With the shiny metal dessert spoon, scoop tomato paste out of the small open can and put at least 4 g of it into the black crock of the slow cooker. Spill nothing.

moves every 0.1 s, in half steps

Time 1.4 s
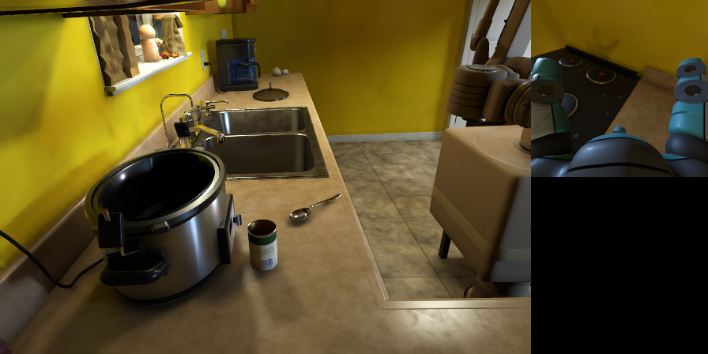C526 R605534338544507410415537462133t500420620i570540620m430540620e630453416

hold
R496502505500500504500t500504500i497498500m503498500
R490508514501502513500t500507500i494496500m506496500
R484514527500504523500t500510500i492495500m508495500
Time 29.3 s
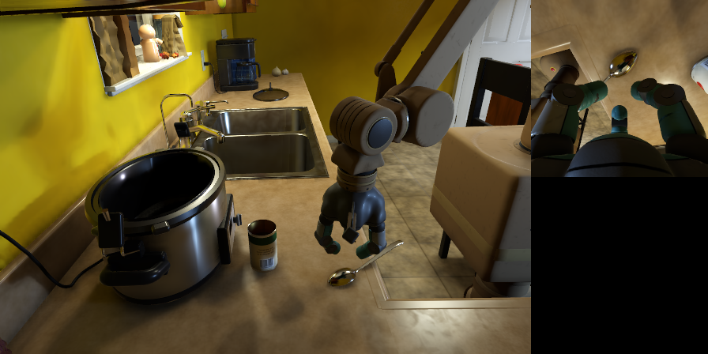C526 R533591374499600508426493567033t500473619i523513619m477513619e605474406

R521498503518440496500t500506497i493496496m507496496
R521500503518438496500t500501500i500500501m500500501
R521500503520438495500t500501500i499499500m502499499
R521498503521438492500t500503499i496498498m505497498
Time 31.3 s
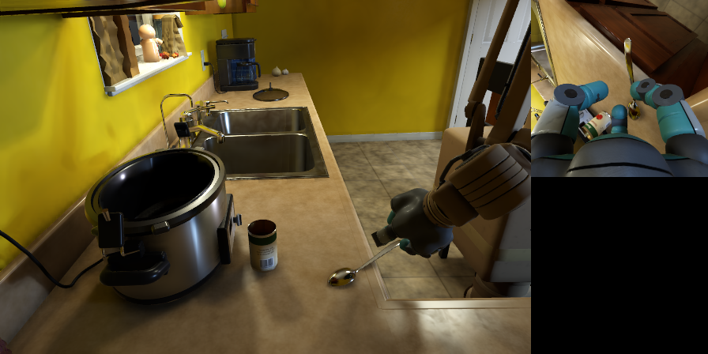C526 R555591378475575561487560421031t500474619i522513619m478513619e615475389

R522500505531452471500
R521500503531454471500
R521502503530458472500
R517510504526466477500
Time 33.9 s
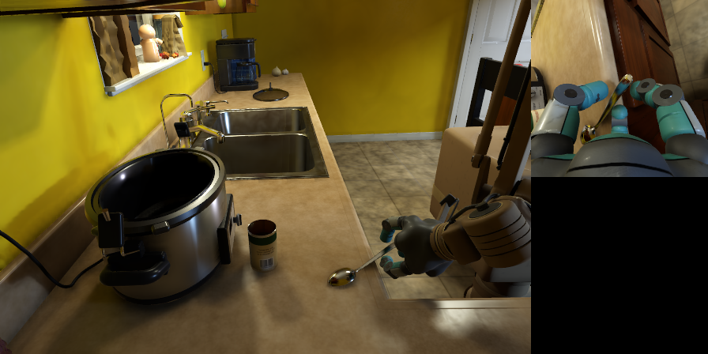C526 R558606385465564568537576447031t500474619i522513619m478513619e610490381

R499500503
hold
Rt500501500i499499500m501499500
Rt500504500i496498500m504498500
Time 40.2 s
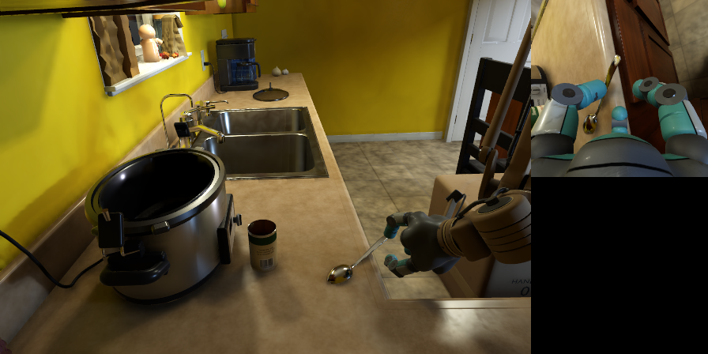C526 R559603383465564568537576447037t500471620i525515620m475514620e629498398

Re505508504
R500502500
hold
hold
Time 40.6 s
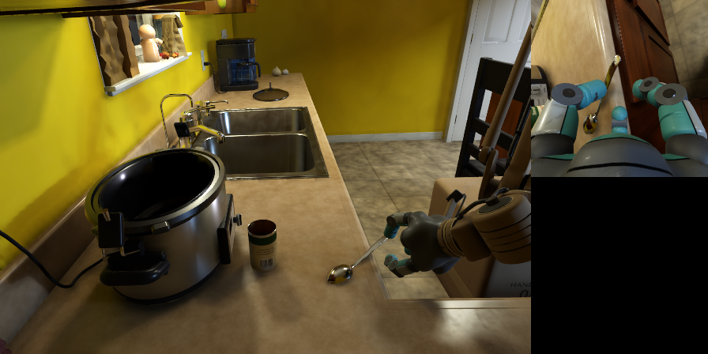C526 R559602383465564568537576447037t500471620i525515620m475514620e630499399

R501502502505496504500
R503502505509494506500
R503502508514490510500
R504504510517486513500
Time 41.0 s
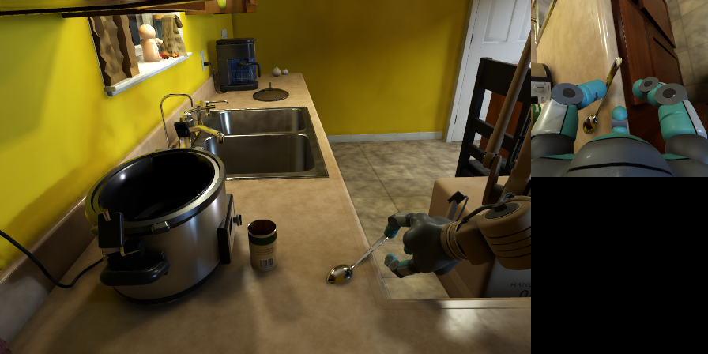C526 R559603384459559570536581453037t500471620i525515620m475514620e630500397

R505504511520484513500
R506504513521486515500
R506504513521486515500
R505506511521486515500
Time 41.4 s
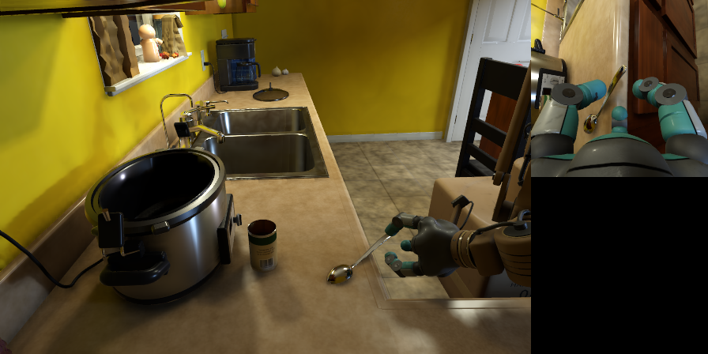C526 R560604386447544572531590469037t500471620i525515620m475514620e629504393

R504504510516488511500
R501502506511492507500
R502500503505496504500
hold
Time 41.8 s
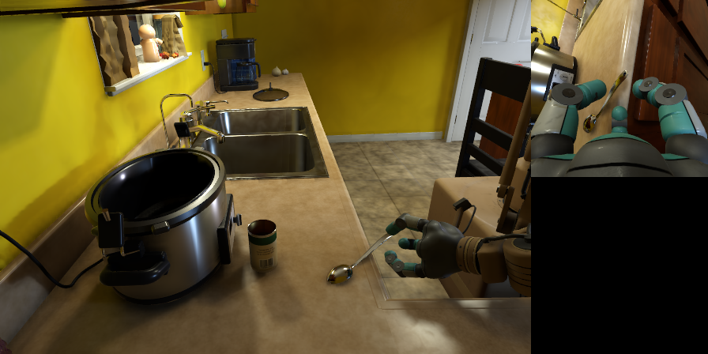C526 R561604388440534572527594479037t500471620i525515620m475514620e627506389

hold
hold
R498502504
R494504506
R492504510
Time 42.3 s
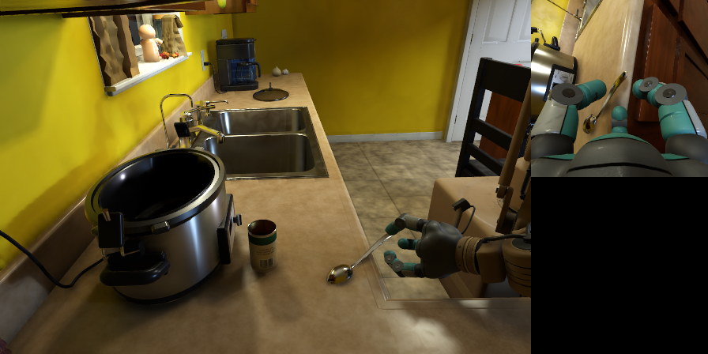C526 R560605388439534572527594479037t500471620i525515620m475514620e627507389

R492504510
R491506512
R490506514
R489506512
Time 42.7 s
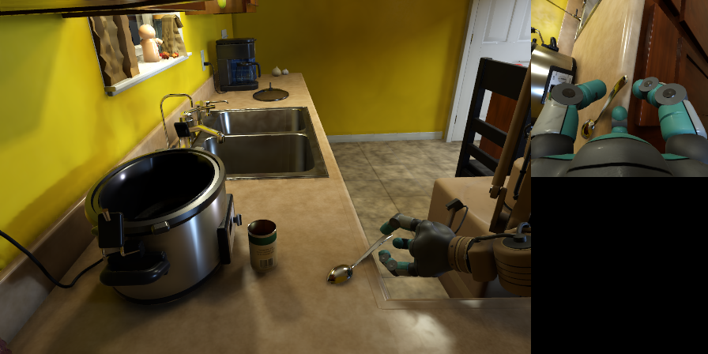C526 R559606390439534572527594479037t500471620i525515620m475514620e625507390

R490506511
R492504510
R495502508
R496502505
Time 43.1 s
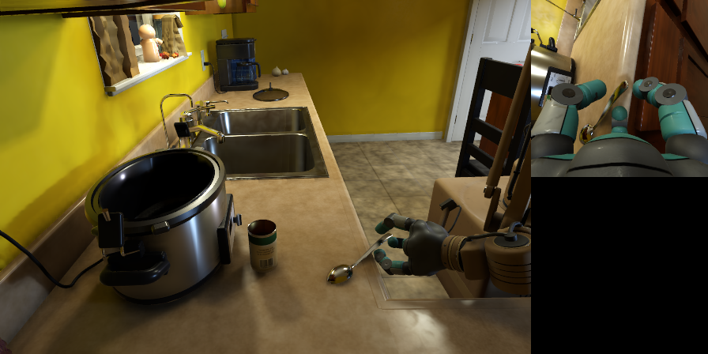C526 R557607392439534572527594479037t500471620i525515620m476514619e624508390

hold
R498500501
Rm498501501
Rt500503500i498499500m500500501
Rt500506500i495497500m503498501
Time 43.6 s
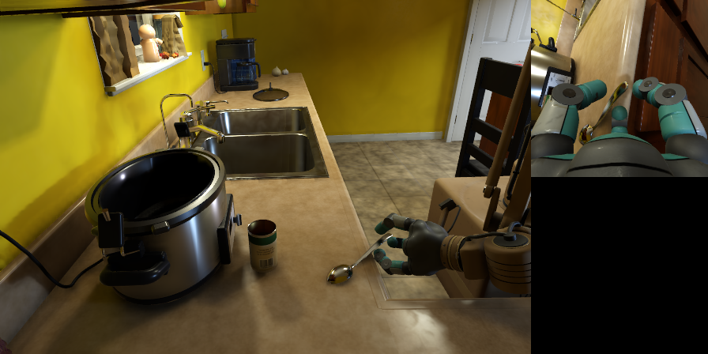C526 R557607392439534572527594479035t500472620i525514620m476514619e624508390

hold
Rt500506500i495497500m504498500
Rt500506499i494497501m506497501
Rt500506500i494496503m506496503
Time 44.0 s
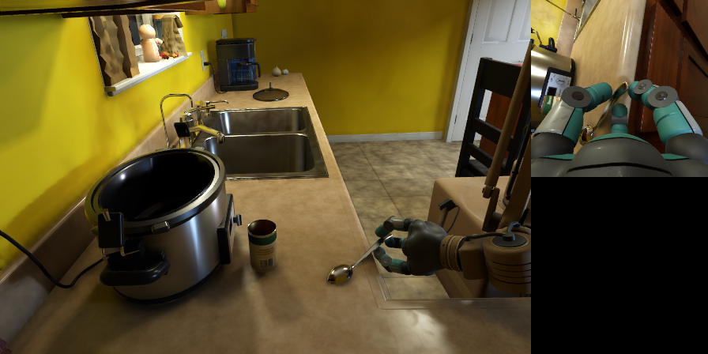C526 R557607393439534572527594478023t500480620i520511621m481511621e624508390

R500500500t500506500i493496502m507496502
Rt500505500i493496499m507496499
Rt500506500
Rt500506499i496497498m504498498
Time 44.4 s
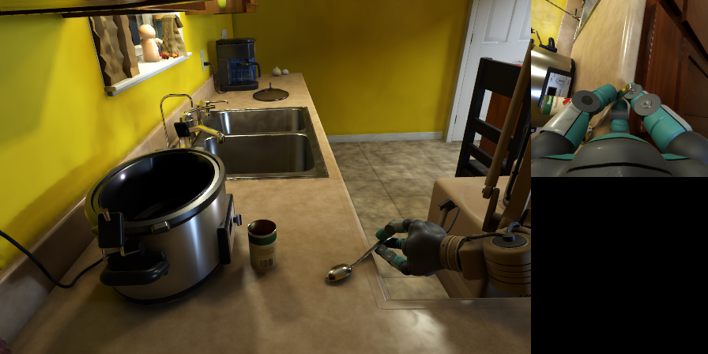C526 R557607392439534572527594478011t500485620i514508622m486508622e624508390

Rt500505499
Rt500500499
hold
hold
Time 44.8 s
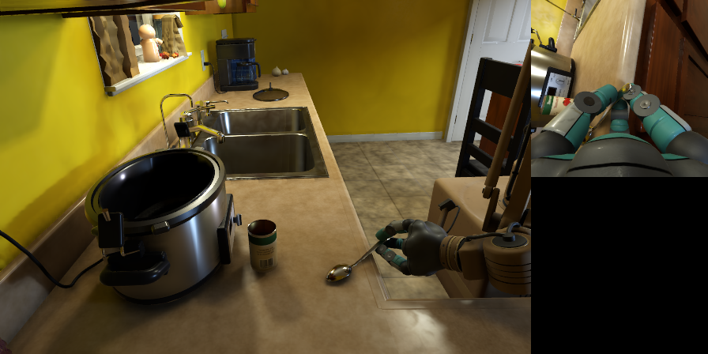C526 R557607392439534572527594478009t500486620i513508622m487508622e624508390

Rt500502499i501501501m499500500
Rt500505498i498499499m502499499
Rt500507496i494497496m505497496
Rt500508495i492495495m508496495
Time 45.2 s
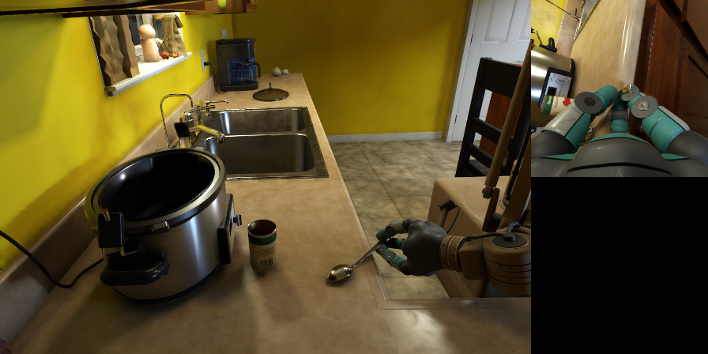C526 R557607392439534572527594478006t500487620i511506621m488507621e624508390

hold
hold
Rt500509495i494496496m507496496
Rt500513491i488493490m512493490
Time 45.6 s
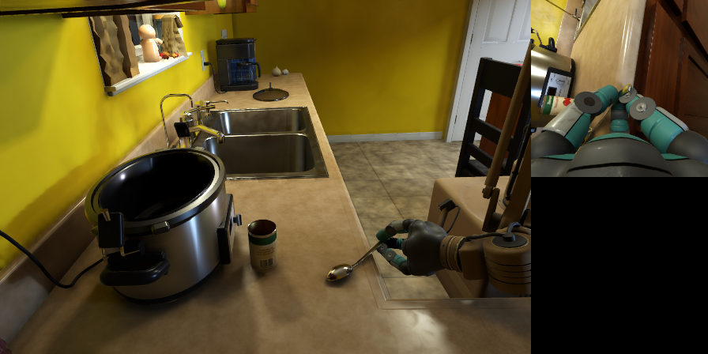C526 R557607392439534572527594478003t500487620i509505620m490506620e624508390

R500498500t500514490i487492489m514492489
R501496502
R501490502
R503484501
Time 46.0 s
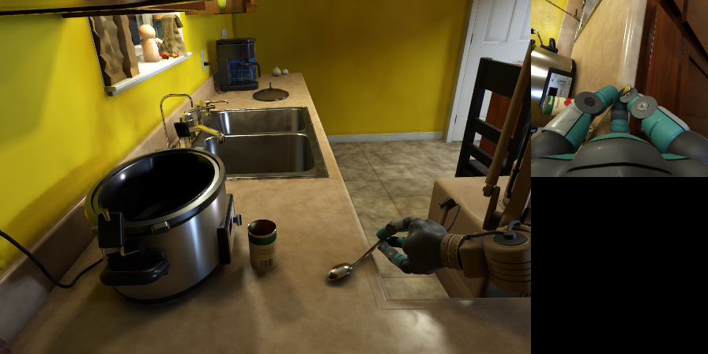C526 R557606393440534572527594478001t500487620i508505619m491505619e624508391

R503476501
R503468501
R500458500
R494450499
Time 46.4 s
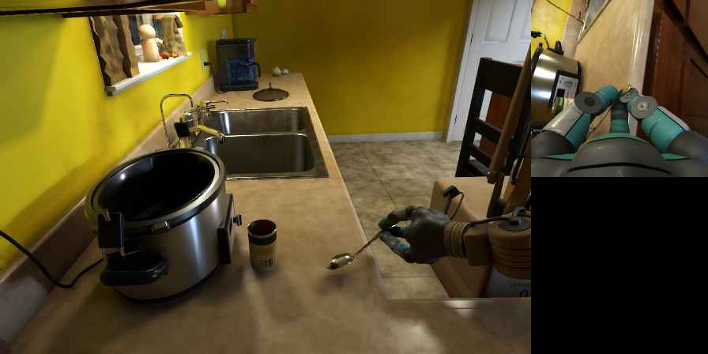C526 R557599392440534572527594478001t500487620i508505619m491505619e628503394

R483446496
R474446495
R462448493
R459452490
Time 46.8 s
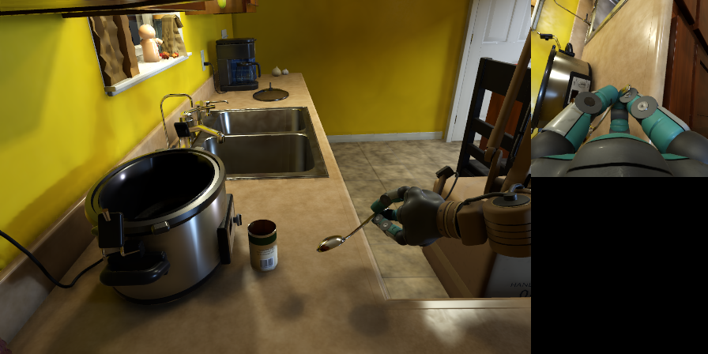C526 R551588391440534572528594478001t500487620i508505619m491505619e632498401

R462462493
R474472495
R486484497
hold
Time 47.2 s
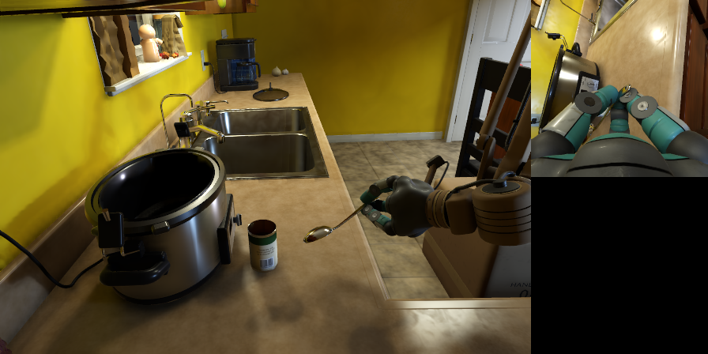C526 R546583390440534572527594478001t500487620i508505619m491505619e632496403

hold
hold
R497498499495502508500
R492494498489504516500
R485488495482506523500
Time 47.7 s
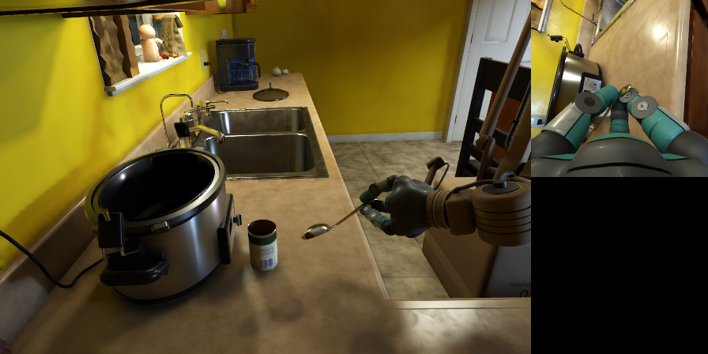C526 R545583390439533572522594475001t500487620i508505619m491505619e632496403

R481484496474508530500
R477480493468510539500
R473478491464512544500
R472478489460514546500
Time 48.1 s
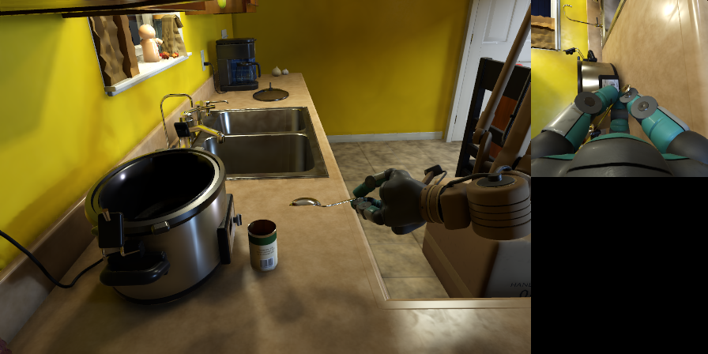C526 R541579389435532569496589455001t500487620i508505619m491505619e632496404

R470478490460512546500
R470478490459512544500
R470478490457512545500
R473478491457512545500
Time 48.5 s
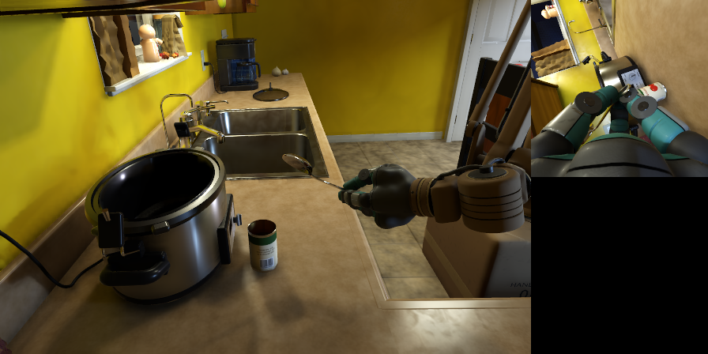C526 R535575386432530567465566434001t500487620i508505619m491505619e632496405

R473476491457510545500
R470476490456510544500
R470476490455510542500
R470478490455510542500
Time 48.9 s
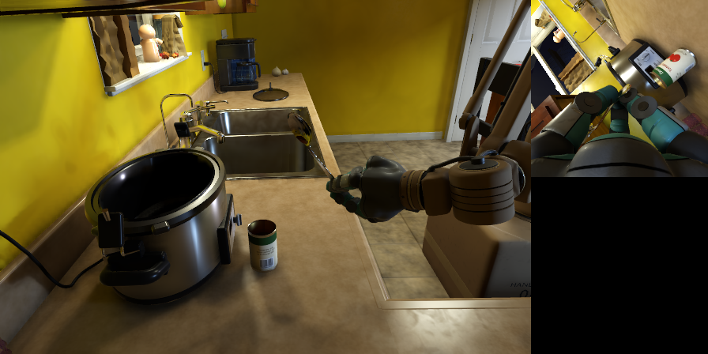C526 R528570384428528563444530423001t500487620i508505619m491505619e631495406

R473478491455510542500
R470478490455510542500
R470476490454510540500
R470476490453508541500
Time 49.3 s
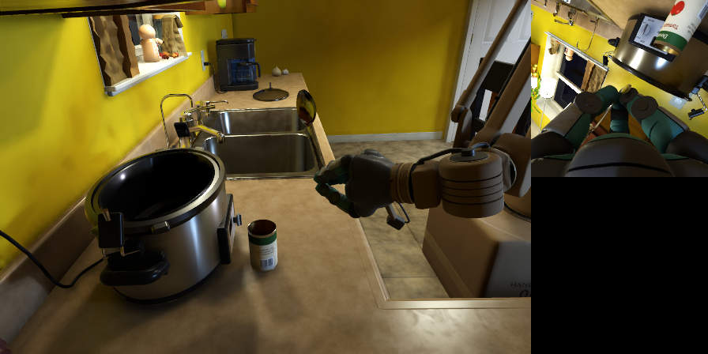C526 R522566382425526560435487425001t500487620i508505619m491505619e631496406

R473476491453508541500
R470478490452508540500
R470478490453508538500
R470476490452506540500
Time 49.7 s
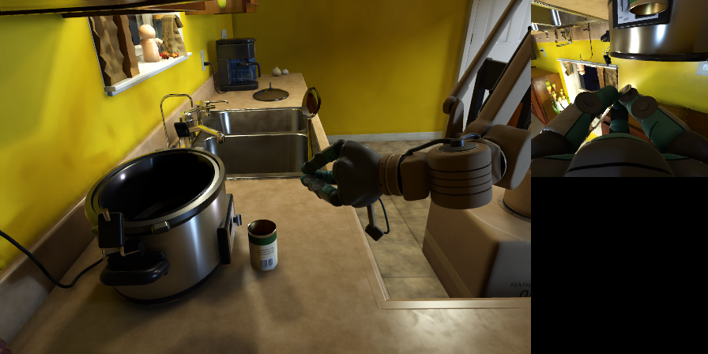C526 R516561380421523557441446440001t500487620i508505619m491505619e630496407

R473476491451506538500
R471476492451506538500
R470478490451506535500
R470478490449506536500
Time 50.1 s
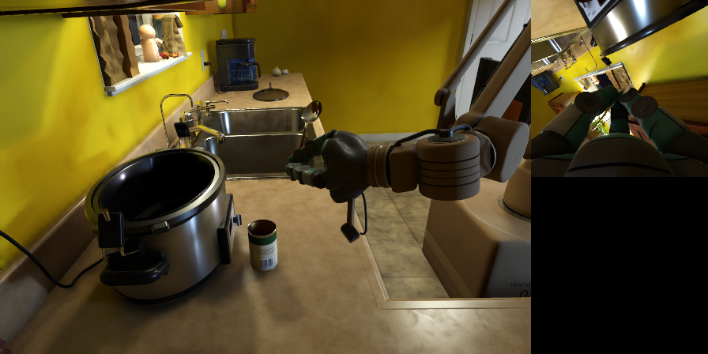C526 R510556378418521553457416467001t500487620i508505619m491505619e629496407

R472476489449506536500
R472476489448504534500
R470476490448504534500
R471476492448504534500
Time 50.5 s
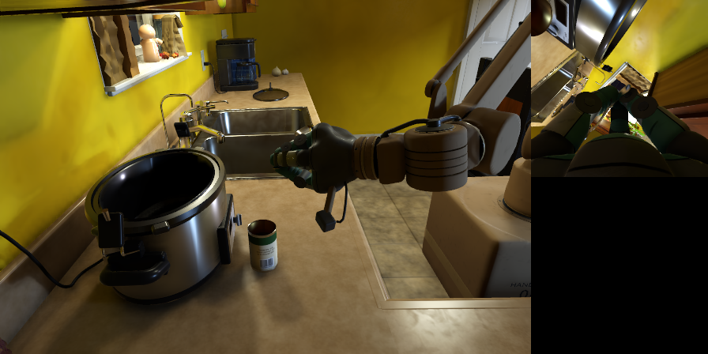C526 R504552376415519549480402503001t500487620i508505619m491505619e627497407

R470476490447504533500
R470478490447502533500
R470478490447502533500
R470478490446502531500
